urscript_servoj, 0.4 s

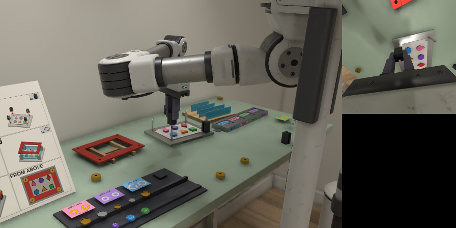R joints -39 80 90 113 99 94 26, 675 -137 106, 1 0 -100, 99 -17 1, 22. Torso joints 689. Base. Camera -99 740 499, 63 -71 -32, -74 -67 3
servoj([-0.6874, 1.4034, 1.5655, 1.9724, 1.7272, 1.6363, 0.4605])
rq_move(205)
set_torso([0.689])
set_base([0.000, 0.000, 0.0000])

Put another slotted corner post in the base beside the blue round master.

servoj([-0.6908, 1.3974, 1.5758, 1.9705, 1.7366, 1.6289, 0.4644])
rq_move(227)
set_base([0.000, 0.000, -0.0001])
